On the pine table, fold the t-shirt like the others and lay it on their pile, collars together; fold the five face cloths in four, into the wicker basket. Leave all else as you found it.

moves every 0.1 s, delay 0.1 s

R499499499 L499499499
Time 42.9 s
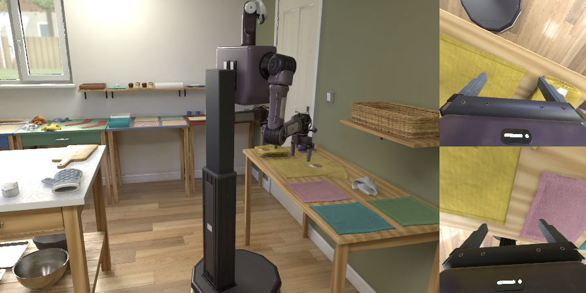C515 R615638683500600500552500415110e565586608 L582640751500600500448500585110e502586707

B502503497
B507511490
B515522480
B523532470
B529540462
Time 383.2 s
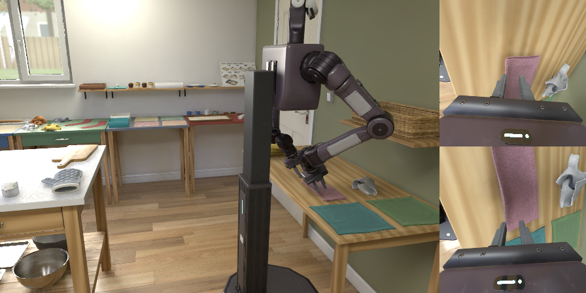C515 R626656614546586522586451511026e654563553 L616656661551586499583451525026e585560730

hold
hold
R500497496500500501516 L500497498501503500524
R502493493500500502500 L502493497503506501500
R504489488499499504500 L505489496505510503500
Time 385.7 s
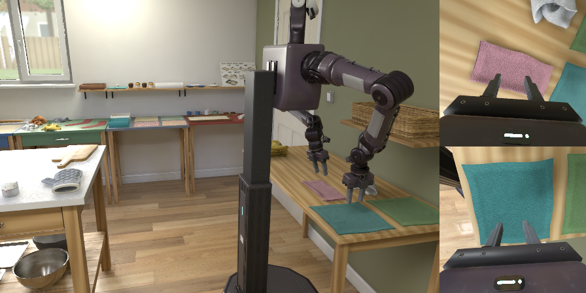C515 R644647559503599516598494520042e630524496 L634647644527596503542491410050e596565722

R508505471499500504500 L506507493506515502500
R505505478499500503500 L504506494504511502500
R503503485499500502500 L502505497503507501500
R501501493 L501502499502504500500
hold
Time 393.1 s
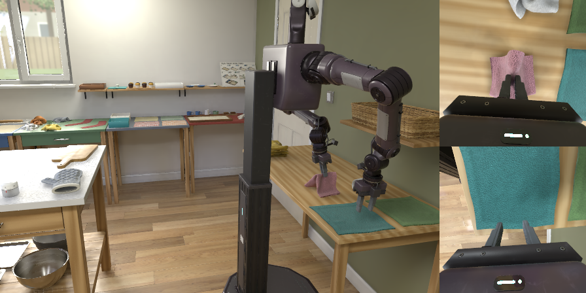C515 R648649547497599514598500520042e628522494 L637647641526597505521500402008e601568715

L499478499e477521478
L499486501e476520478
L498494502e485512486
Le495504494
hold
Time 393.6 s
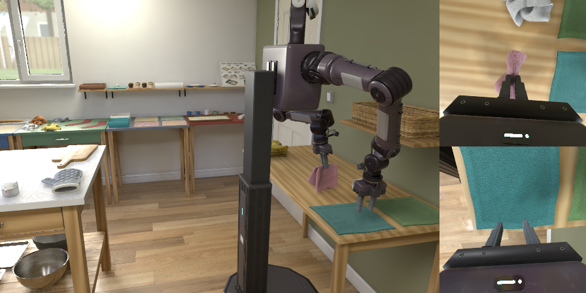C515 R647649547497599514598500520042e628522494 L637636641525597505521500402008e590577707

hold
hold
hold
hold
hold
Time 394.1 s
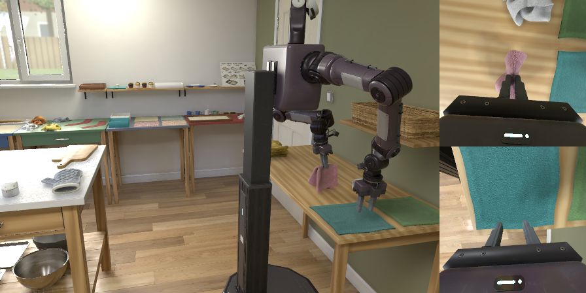C515 R648649547497599514598500520042e628522494 L637637641525597506521500402008e590577707

hold
hold
hold
hold
hold
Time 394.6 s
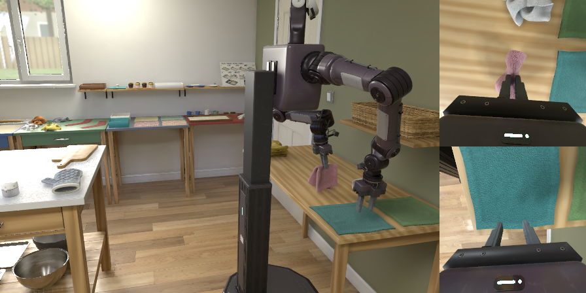C515 R648649547497599514598500520042e628522494 L637637641525597506521500402008e590577707

hold
hold
hold
hold
hold
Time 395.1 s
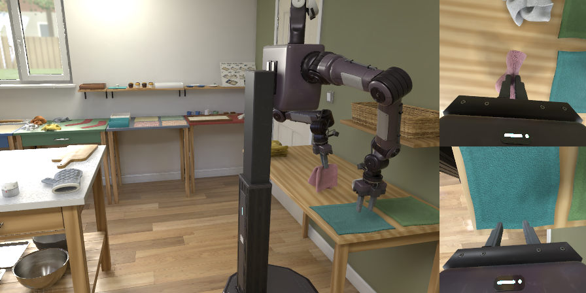C515 R648649547497599514598500520042e628522494 L637637641525597506521500402008e590577707

hold
hold
hold
hold
hold
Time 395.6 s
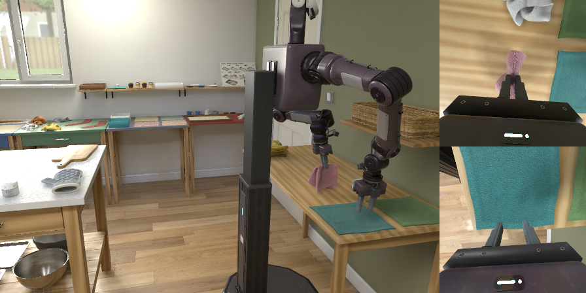C515 R648649547497599514598500520042e628522494 L637637641525597506521500402008e590577707

hold
hold
hold
hold
hold
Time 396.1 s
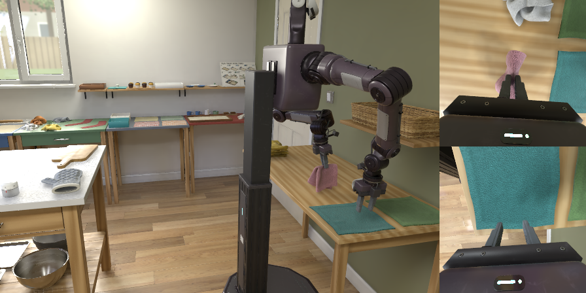C515 R648649547497599514598500520042e628522494 L637637641525597506521500402008e590577707

hold
hold
hold
hold
hold
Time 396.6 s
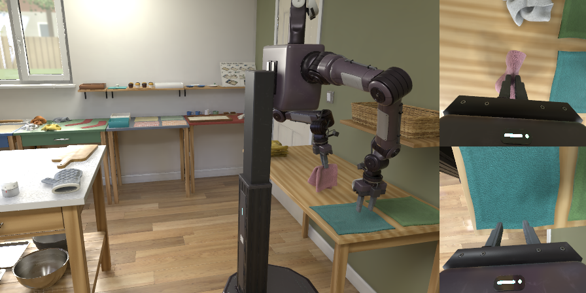C515 R648649547497599514598500520042e628522494 L637637641525597506521500402008e590577707

hold
hold
hold
hold
hold
hold
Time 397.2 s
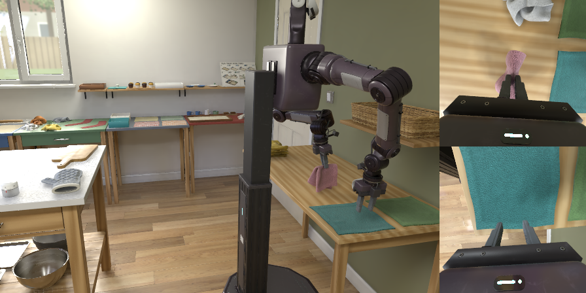C515 R648649547497599514598500520042e628522494 L637637641525597506521500402008e590577707

hold
hold
hold
L502498495497500499500
L507495489493500499500
L511491482489500498500
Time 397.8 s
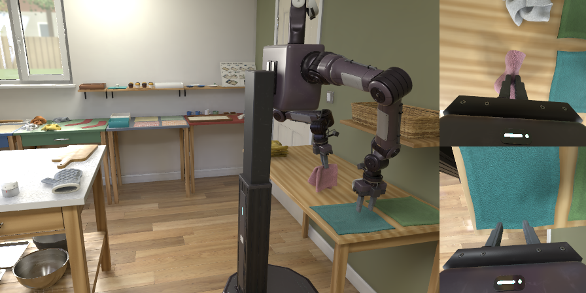C515 R648649547497599514598500520042e628522494 L638636640526596504521499402008e591576708

L514486477485500497500
L515479476485500496500
L513474478487500497500
L511468482492500499500
L509464484e528504477
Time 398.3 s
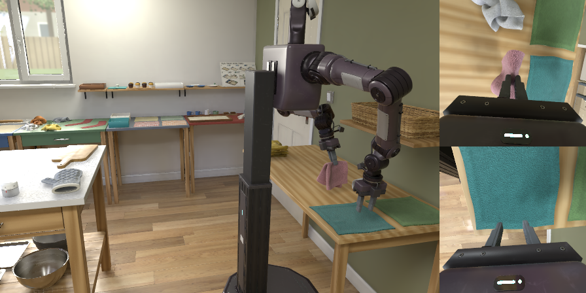C515 R648649547497599514598500520042e628522494 L645628629530594482520475405008e597570715

L507467488499500499500e552481488
L506471494e564459502
L504475498e560450504
L502474498e552448499
L502466495e549440493
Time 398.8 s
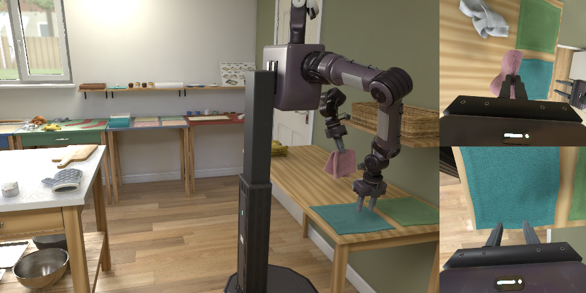C515 R648650547497599514598500520042e628522494 L650611623531593479520472406008e622558710

L504458493e544434489
L505453492e535432487
L506450492e525432488
L507449493e515432490
L507450493500500499500e507433491
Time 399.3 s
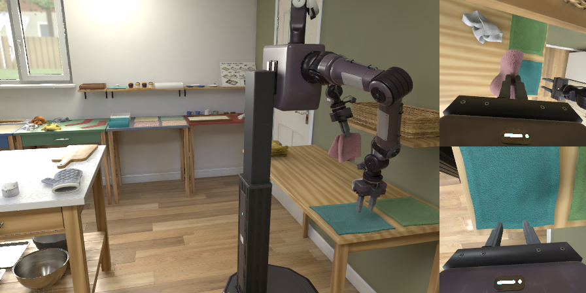C515 R648649547497599514598500520042e628522494 L653588619531593480520473406008e643522705

L507451492499499498500e500436492
L508452492499499498500e492436494
L508452493499500498500e484438496
L509452493499500497500e479442497
L509451493498499497500e475448497
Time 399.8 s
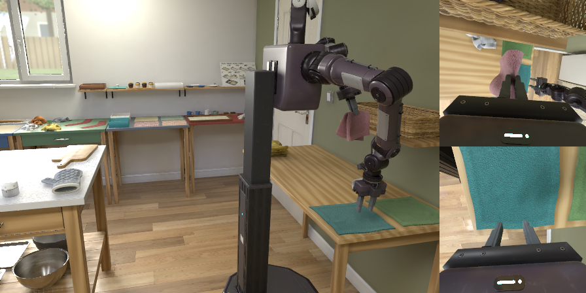C515 R648649547497599514598500520042e628522494 L658562615534592479520471406008e642486700

L509452494498499498500e473455497
L508454495499499498500e476465498
L508456495499500498500e483477497
L506464496499500498500
L504474498
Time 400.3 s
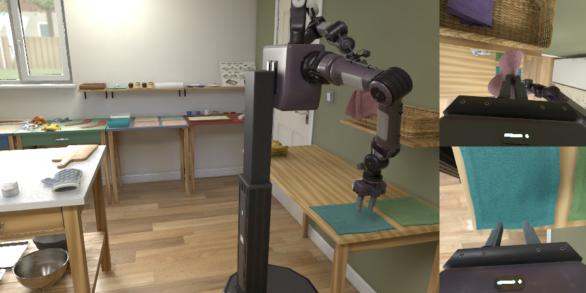C515 R647649547497599514598500520042e628522494 L663536611538590478520469407008e629464699

L502485499499499499500
L500494500
hold
hold
hold
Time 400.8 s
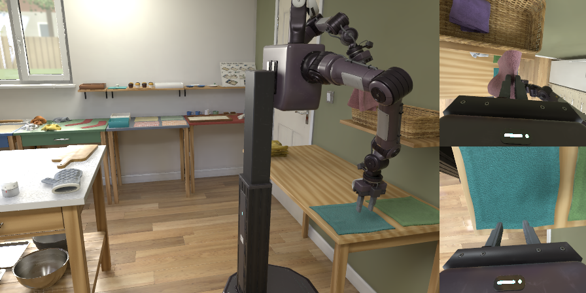C515 R648649547497599514598500520042e628522494 L664529610540589478520468407008e627462699

hold
hold
hold
hold
hold
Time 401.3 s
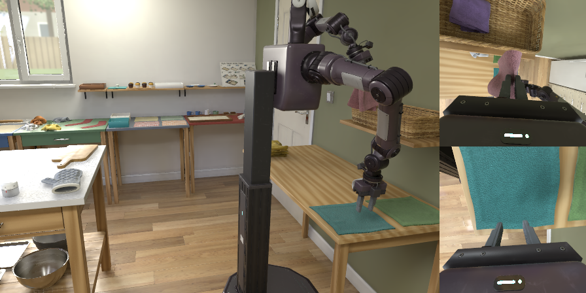C515 R648649547497599514598500520042e628522494 L664529610540589478520468407008e627462699

hold
hold
hold
hold
hold
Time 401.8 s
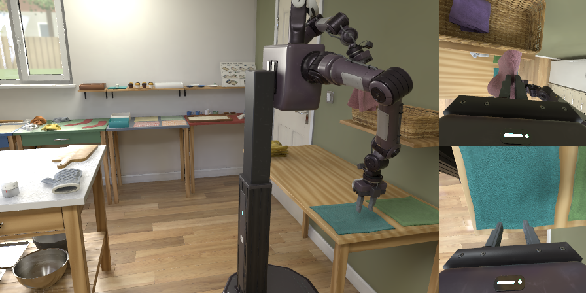C515 R648649547497599514598500520042e628522494 L664529610540589478520468407008e627462699

hold
hold
hold
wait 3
L505495499499500499500
L514490497498500498500
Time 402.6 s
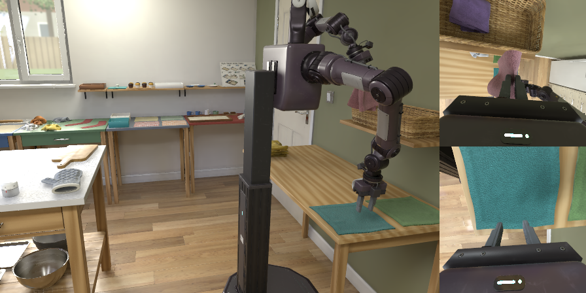C515 R648649547497599514598500520042e628522494 L664529610540589478520468407008e627462699

L525486494497499497500
L535484492496499496500
L541485491496499496500
L544488491495499496500
L544493492495499497500e509505489
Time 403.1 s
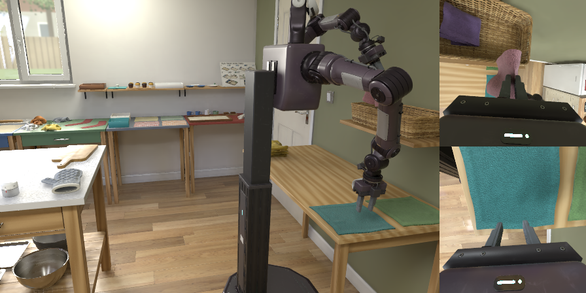C515 R648649547497599514598500520042e628522494 L680522606544586474519462409008e629462696

L543497493495500499500
L543501494496501500500
L543505495496502501500
L542509496496502502500
L539511497496501502500
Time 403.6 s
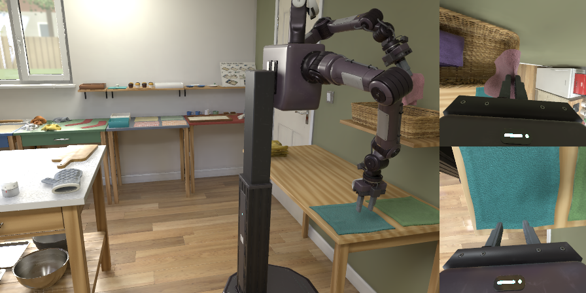C515 R648649547497599514598500520042e628522494 L705522601544583467518455413008e635467689

L529510498497501501500
L517507500498501501500
L507502501
hold
L497499501
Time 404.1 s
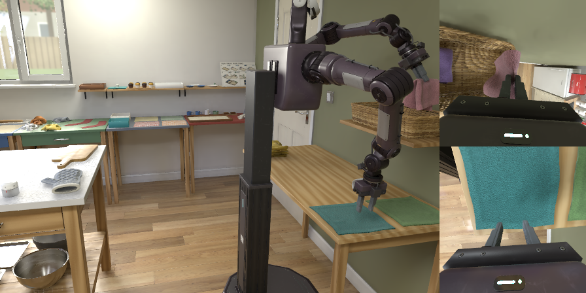C515 R648649547497599514598500520042e628521494 L720527600541583462518452414008e640473682

hold
hold
hold
hold
hold
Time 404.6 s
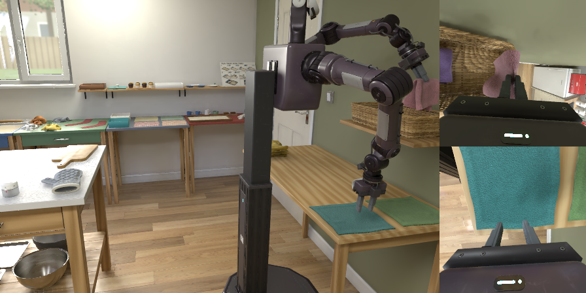C515 R648649547497599514598500520042e628522494 L720527600541583462518452414008e640473682

hold
hold
L499506501499500500500
L500514501499500501500
L500523501499501502500
L501527500499501502500
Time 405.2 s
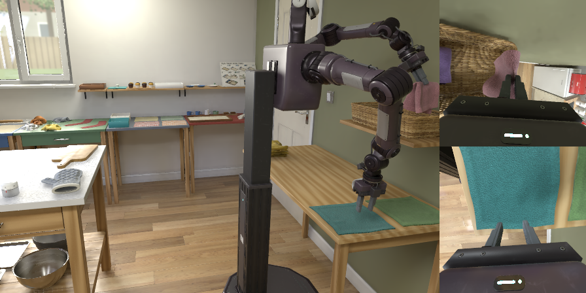C515 R648649547497599514598500520042e628522494 L721531600540583462518452414008e641475683

L501529500500501502500
L500528498500502502500
L500527493501501502500e506511486
L501524489
L501519488501500501500
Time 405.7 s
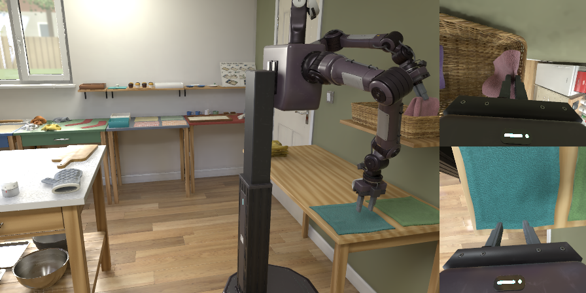C515 R648649547497599514598500520042e628522494 L722547598536585462519453413008e645482680

L500514490501501501500
L499506495
hold
hold
hold
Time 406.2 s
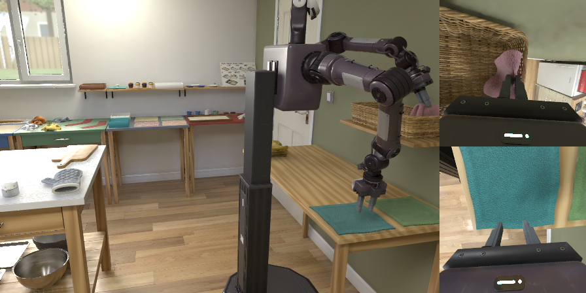C515 R648649547497599514598500520042e628522494 L723552594534586462518455413008e646485675

hold
hold
L498499500
hold
hold
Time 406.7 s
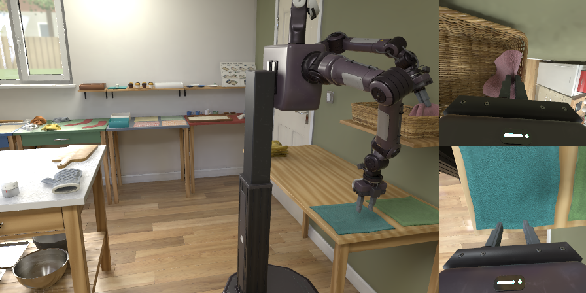C515 R648649547497599514598500520042e628522494 L723552594534586462518455413008e646485675

hold
hold
hold
L497503501
L497507502
L497510506
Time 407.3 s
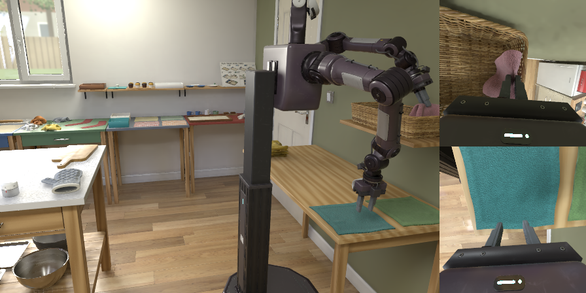C515 R648649547497599514598500520042e628522494 L723553594534586462518455413008e646485675

L497510510
L496509515499500499500
L494508519498500500500
L494507522497500500500
L494506521497500499500
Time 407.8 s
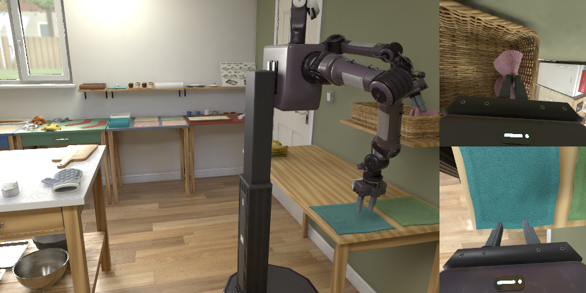C515 R648649547497599514598500520042e628522494 L721558599535585461518453413008e647488683

L494507520497500499500
L494507519
L495507518498500500500
L495507516497500500500
L495506513
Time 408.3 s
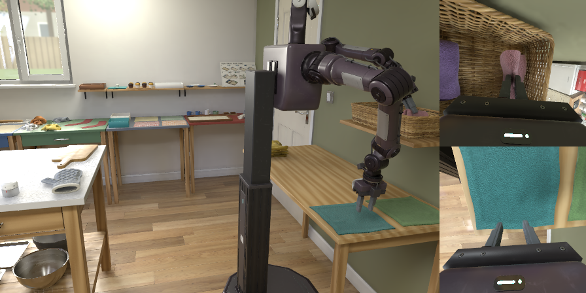C515 R648649547497599514598500520042e628522494 L719563610535583457518449416008e645490695

L496503509499500499500
L498500505
hold
hold
hold
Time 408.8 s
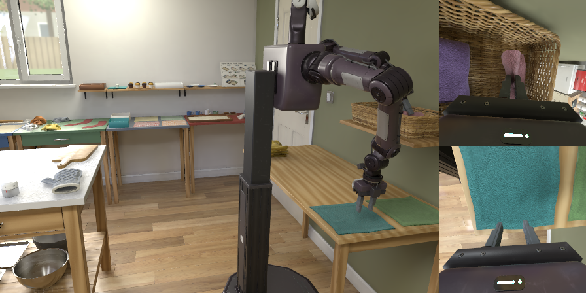C515 R648649547497599514598500520042e628522494 L718565614536582456517447417008e644492700

hold
hold
L499499502
hold
hold
L498499501
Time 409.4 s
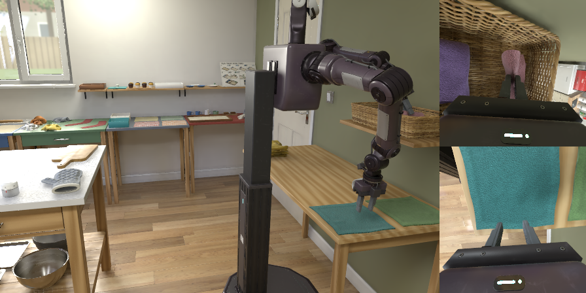C515 R648649547497599514598500520042e628522494 L719565614536582456517448417008e644492700

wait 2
L497502506498500500500
L496506511
L496510514497500499500
L495513515496500499500e496510514
L495515514496500499500e495509514
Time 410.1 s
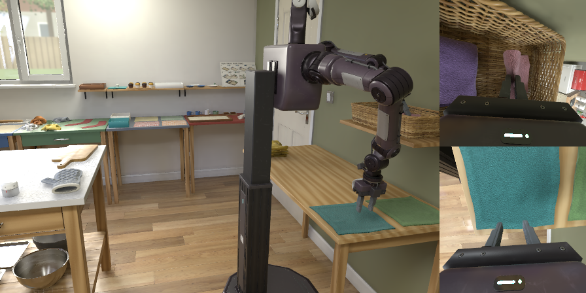C515 R648649547497599514598500520042e628522494 L718568618536580453517445419008e642494705

L496515513496500499500
L496514510497500499500
L497511507498500499500
L498506504
hold
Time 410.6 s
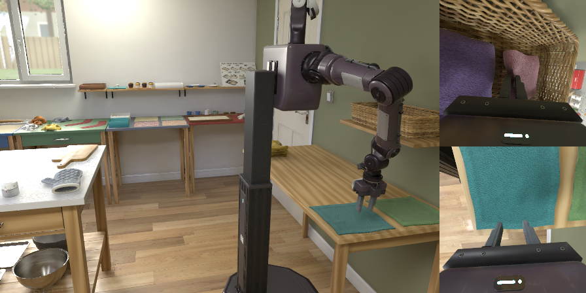C515 R648649547497599514598500520042e628522494 L716576624538577449516440422008e640499711

hold
hold
L498499501500500500520
hold
hold
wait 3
